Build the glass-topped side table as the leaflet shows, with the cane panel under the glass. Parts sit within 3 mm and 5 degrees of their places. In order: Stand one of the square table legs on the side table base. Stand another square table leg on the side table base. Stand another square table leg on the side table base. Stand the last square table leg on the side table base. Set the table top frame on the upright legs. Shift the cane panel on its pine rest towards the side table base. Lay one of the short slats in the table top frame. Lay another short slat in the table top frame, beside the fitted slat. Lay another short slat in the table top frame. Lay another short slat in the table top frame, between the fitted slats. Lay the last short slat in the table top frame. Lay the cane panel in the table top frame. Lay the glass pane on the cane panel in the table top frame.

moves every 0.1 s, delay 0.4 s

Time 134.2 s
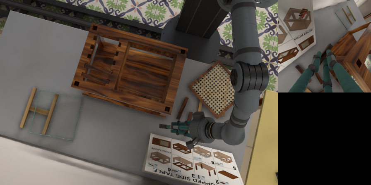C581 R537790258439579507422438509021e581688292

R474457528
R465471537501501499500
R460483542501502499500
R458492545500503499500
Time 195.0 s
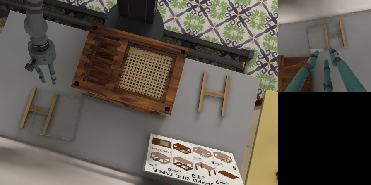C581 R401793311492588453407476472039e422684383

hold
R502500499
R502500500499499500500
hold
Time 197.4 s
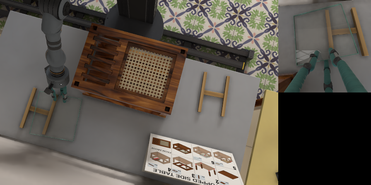C581 R401831297484588454410469471039e424719364

R499502498
R498503497500500500460
hold
R498503497
hold
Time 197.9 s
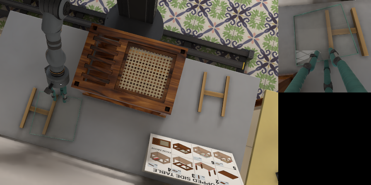C581 R401831297484587454410469471039e424719365

R499501498
hold
hold
hold
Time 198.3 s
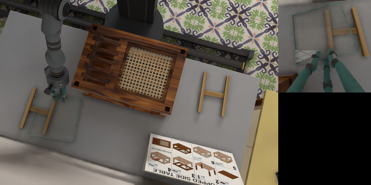C581 R401831296484588454409469471029e424720364

hold
hold
R500495499500499499500
R499488498499499499500
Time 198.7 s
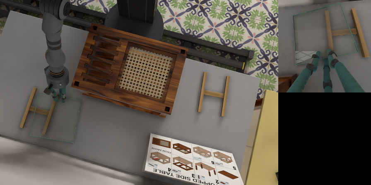C581 R401832296484587453410468472028e424721365

R499481497500499498500
R499477497500499497500
R498474494500500497500
R497473493501500497500
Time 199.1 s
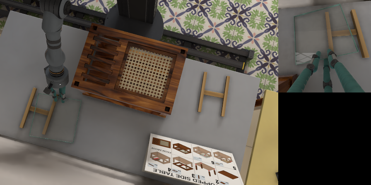C581 R401830295485586451410468471026e424721367

R497472490501500497500
R497473488501501497500
R497474486501501497500
R497474484500500497500
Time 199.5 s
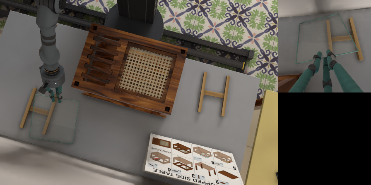C581 R400820293488586450409470471019e422714368

R498476483
R497476481
R497478479
R496479477
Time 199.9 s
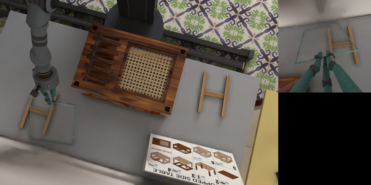C581 R399808288492586450407475472015e420703363

R496480476
R496482477501500500500
R496485477502500500500
R497488479504500499500
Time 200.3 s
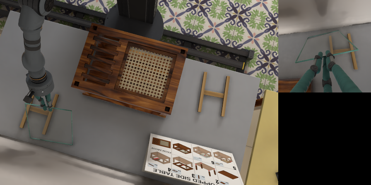C581 R398799281493586450407476471013e419693356

R498492483504501499500
R499495488504501500500
R499498495
hold
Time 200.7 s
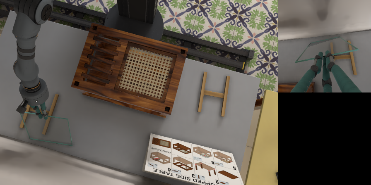C581 R396790270494587452407477470011e419687346

hold
R499500499500500501510
R499500499500500500509
hold
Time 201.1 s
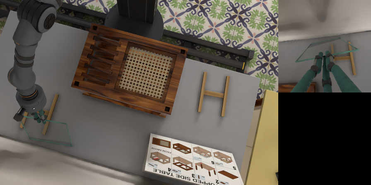C581 R395788266494590456407479470011e422687340

hold
R499502498500500501500
R499507496
R499511494499500501500
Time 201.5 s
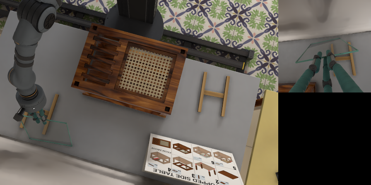C581 R395788266494590456407479470020e422687340

R500512494
R499511494499501501500
R499511494499501501500
R500509494
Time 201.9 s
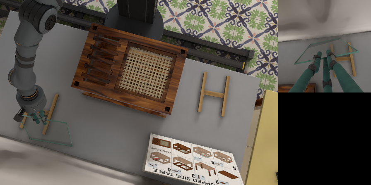C581 R395790265494590456407479470020e423689340

R499504497499500500500
hold
hold
R500500500500500500480
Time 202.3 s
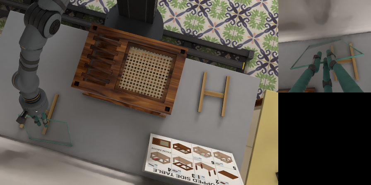C581 R395795263492589455407477471020e424695339

hold
hold
hold
hold
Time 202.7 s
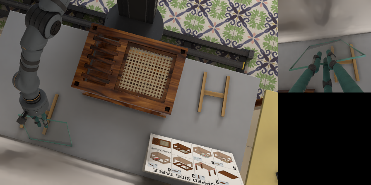C581 R395795262493589454407477471020e424697339

hold
hold
hold
hold
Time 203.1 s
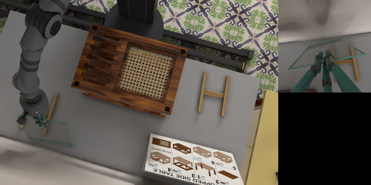C581 R395795262493589454407477471011e424697339

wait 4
R499500502
hold
hold
hold
R501489505
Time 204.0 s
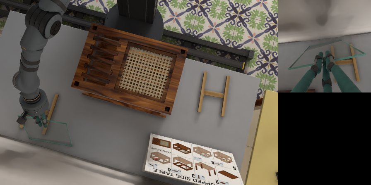C581 R395795262493588454407477471010e424697339

R502479511
R503470512
R505466514
R508460516
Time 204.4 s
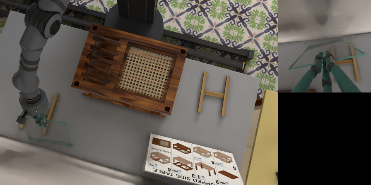C581 R394795262493588454407477470010e424697339

R513455518
R519453520
R524452521
R527453520
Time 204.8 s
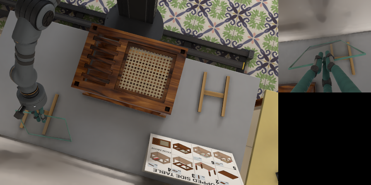C581 R395787267492589455407477471010e422682341

R529455519e518457523
R531457519e521459524
R533457520e525459522
R535459520
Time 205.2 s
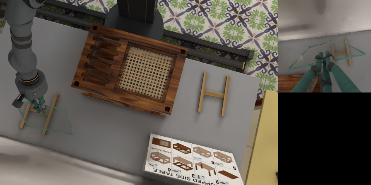C581 R403767277492589455407477471010e426659349

R537461519499499500500
R539463520499496499500
R541465520498492499500
R542468521496487499500
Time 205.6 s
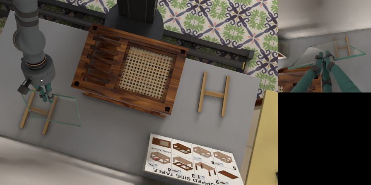C581 R416749286492589455407477471010e436640358

R543470522496481498500
R544473522496477497500
R546476521495476497500
R548480521494475498500
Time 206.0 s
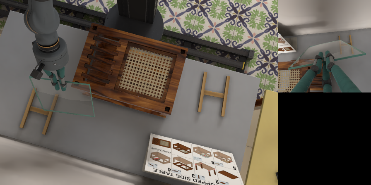C581 R432734295495589454409477466010e447627371

R549484521494474498500
R549489522494473497500
R549493522494473497500
R549499521495474497500
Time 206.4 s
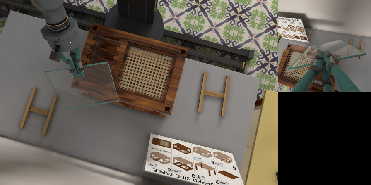C581 R451723305514586450423478440010e447623388

R550505521495475497500
R549513520495476497500
R544520519495479498500
R532525515496483498500
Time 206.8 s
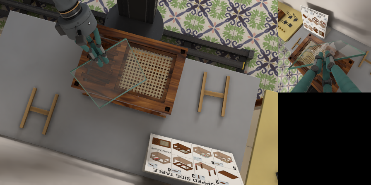C581 R469719314534581453447475419010e446622396

R519524509498488498500
R509514504499494498500e500513490
R503503501499498499500e499507499
hold
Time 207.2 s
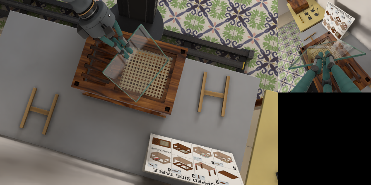C581 R492725324554576464481470407010e449626391

hold
hold
R500499499
R501502500499500498500
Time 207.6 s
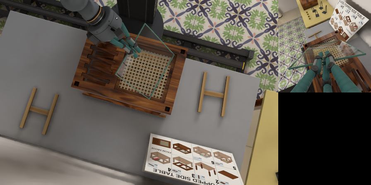C581 R497732326558575470491469405010e450631386

R502507502498499498500
R502511503498499498500
R502512502498499498500
R502510501
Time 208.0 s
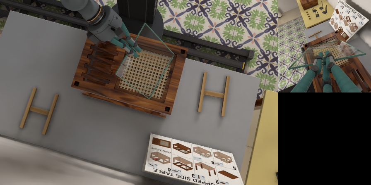C581 R497732326558575469491468406010e450631386

R501507500500499499500
R501504498500498499500
R503501494499495499500
R505499491499493499500
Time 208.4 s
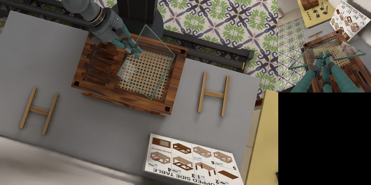C581 R498737327560573468492466406010e450635384

R506499489499493500500
R507499489499493500500
R506499490499493499500
R507500491498494499500
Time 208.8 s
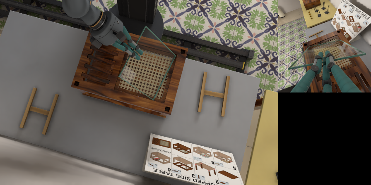C581 R499740326562573471495467406010e450637381

R505500492499495499500
R503499495499497500500
hold
R501499499
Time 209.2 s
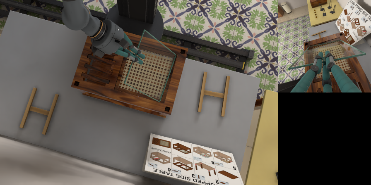C581 R501739322564573478506467406010e451639373

hold
hold
R501501499499500500513
hold
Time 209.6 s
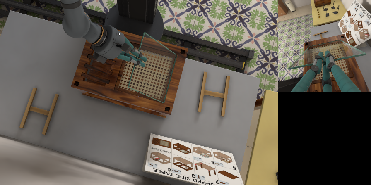C581 R503740319566573482512467407010e451640370

hold
R501500499500501500500
hold
hold
R498503501501500502540
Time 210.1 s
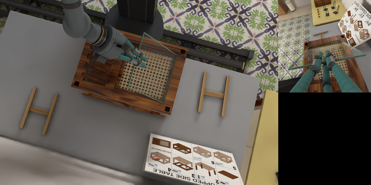C581 R503740319566573482512466407018e451640370

R494507502502499506540
R490512502503499507540
R487516503502500506540
R486519504501500505536
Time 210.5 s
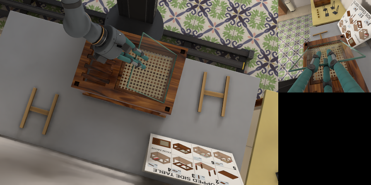C581 R503740319566573482512466407024e451640370

R486519505501500505500
R488519504501500504500
R492519503501500503500
R494518502501500503500
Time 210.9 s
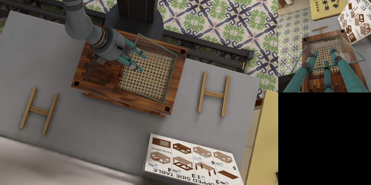C581 R500745320560579485515470406048e452641368

R496516502
R497515501500500502500
R497514501
R498513501501501502500
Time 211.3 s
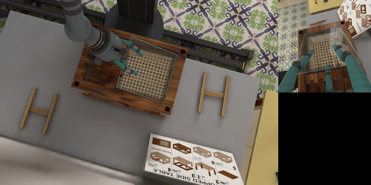C581 R495753321556582486517472405076e451645366

R498513501
R498511501501500503500
R498507501502500507500
R498504501503500510500
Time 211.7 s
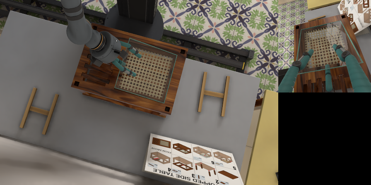C581 R493761322554583486518473405076e451649363

R497503501503500512500
R495504502503500512500
R494504502503500510500
R495503502502500507500
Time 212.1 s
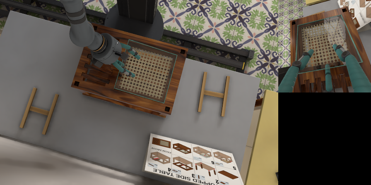C581 R492766323549586488519476405076e452651361

R497502501501500504500
hold
hold
hold
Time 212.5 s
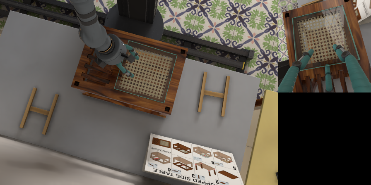C581 R490767323535593492522484404076e459646357

hold
hold
R500501499
hold
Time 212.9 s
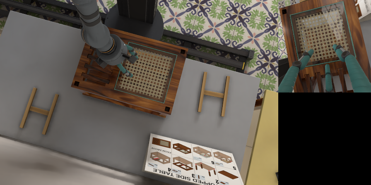C581 R489768323531595493523485404076e461645356

hold
R496490500
R493478501
R491471503
R491468503
R490460502
R489453503
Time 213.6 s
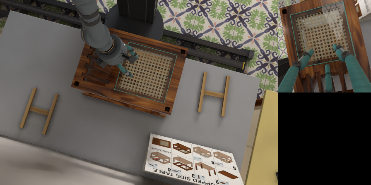C581 R488766323531595493523485404076e460644357

R489455504
R491463503
R495479501
R498494500
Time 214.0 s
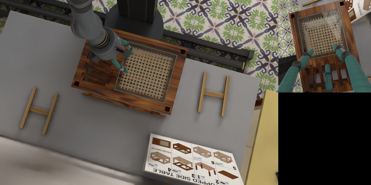C581 R484751324531595492523485404076e457633364

hold
hold
hold
hold
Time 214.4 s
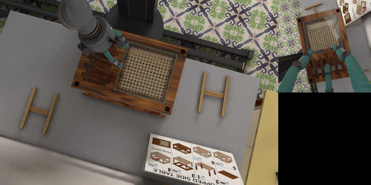C581 R480735325531595492523485404076e455626374

R501499499
hold
hold
hold
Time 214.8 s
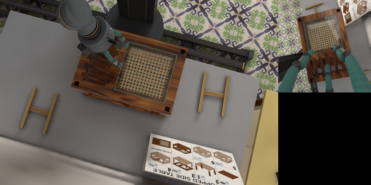C581 R480736325531595493523485404076e455626374

hold
hold
hold
hold
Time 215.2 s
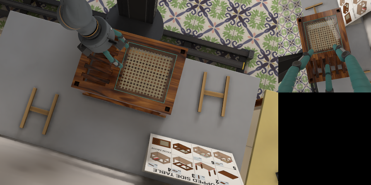C581 R480735325531595493523485404076e455626374

hold
hold
hold
hold
